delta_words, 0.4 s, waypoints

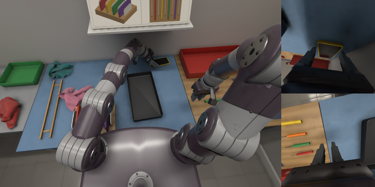R 286 566 298, 0 100 1, -99 0 -11, 23. L 100 662 646, 62 77 18, -27 -1 96, 77. Base. Head -3 60. Camera 1487, 0 87 50, 100 0 0

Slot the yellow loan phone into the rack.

R right 0 L down 8 B500500500 E500499
